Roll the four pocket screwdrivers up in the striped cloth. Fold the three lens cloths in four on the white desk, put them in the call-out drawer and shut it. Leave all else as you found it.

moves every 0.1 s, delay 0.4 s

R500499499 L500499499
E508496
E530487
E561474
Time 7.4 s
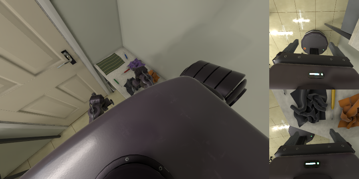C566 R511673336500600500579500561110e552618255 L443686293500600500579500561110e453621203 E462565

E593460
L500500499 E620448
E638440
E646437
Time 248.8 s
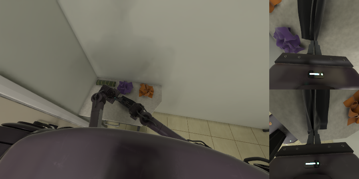C558 R508679307513596525554472579002e573620240 L463679338518596521446527421003e451623241 E509557

hold
R501500498500499500500 L501499499
hold
hold
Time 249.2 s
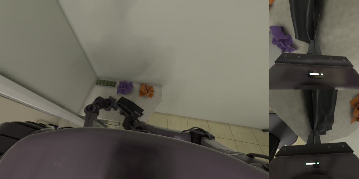C558 R504686301521590537551457574002e576616255 L459687332527591533449542425003e448621228 E509557

hold
hold
R501500498
L501498500
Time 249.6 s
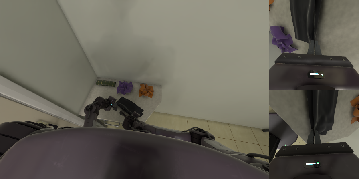C558 R504686301521591537551458575002e576616255 L458686331527591533449542425003e447621228 E509557

R501499498
hold
hold
R501500499500500500510 L500500499501500500508
R501500499500500500508
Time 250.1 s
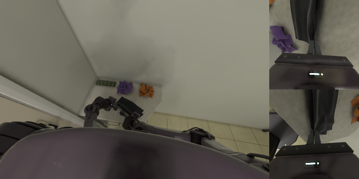C558 R504686301521591537551458575002e576616255 L459686331527591533449542425003e447621228 E509557

L500499499500500500500
L500499499
R500500499500500500509 L501499499500500500511
L501500499
hold
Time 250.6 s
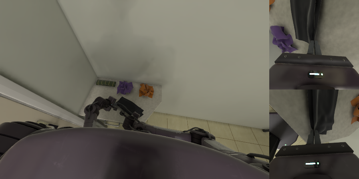C558 R504686301521591537551458575002e576616255 L459686331527590533449543425005e447621228 E509557

hold
hold
R500499499 L499499498
R499499497 L498499496
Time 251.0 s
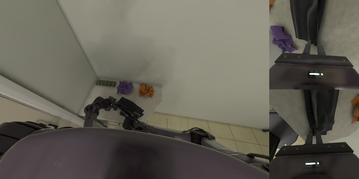C558 R504687300521591537551458575010e576616254 L459686331527591533449542425022e447621228 E509557

R496498492499500501500 L496498492499500501500
R492496488498500502500 L493496488498500502500
R491496486498500502500 L492495486497500502500
R492495487497500502509 L493495487496500502509
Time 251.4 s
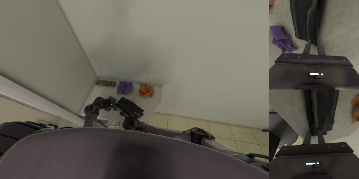C558 R504687300521591537551458575021e576616254 L458686331527591533449542425022e447621228 E509557

R495490491493500504500 L496490492494500504500
R498484497490500507519 L499484497491500507519
R501482499489500508500 L501481500489500508500
R502483499490500507500 L501482500489500507500
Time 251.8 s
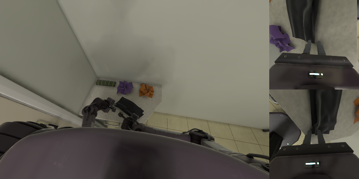C558 R501685296519592535552461576021e575617253 L456685327525592530448539424022e447620225 E509557

R502490499494500504500 L501489499493500504500
L500496499
hold
R499499499
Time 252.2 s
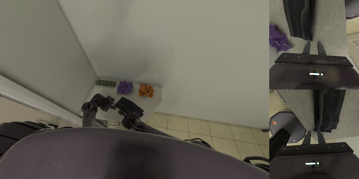C558 R499679294510597522554476580029e574620241 L454679325516597519445525420031e452621230 E509557

hold
hold
hold
hold
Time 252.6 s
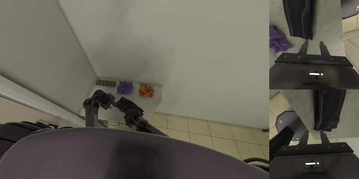C558 R500677294507598516555483582040e571621235 L454677325513598512445518419041e456621234 E509557

R503499509499494501503 L502499499499494501503
R505499518498487502506 L504499500498488501506
R505499521497484502500 L504499500497486501500
R506499520497484502507 L503499500497486500509
R506499520498485502500 L504499500497486500500
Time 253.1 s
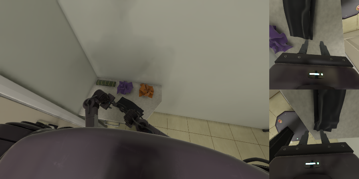C558 R500677294507598517555482582040e571621236 L454677325513598512445518419041e456621234 E509557

R506498521498485502503 L505498500497486501503
R506498521498484502500 L504498500497486501500
R506499520498484502500 L503499500497486500500
R506499520498485502500 L504499501498486500500
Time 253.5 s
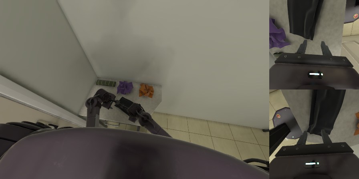C558 R502677303501599513536488592049e564623231 L456677326510599511462514409050e453622234 E509557

R506498520497485502505 L505498500498486501505
R506498520497484502500 L504498500497486501500
R506498518498486502500 L504499500497487500500
R504499511499492501500 L503499500499492500500
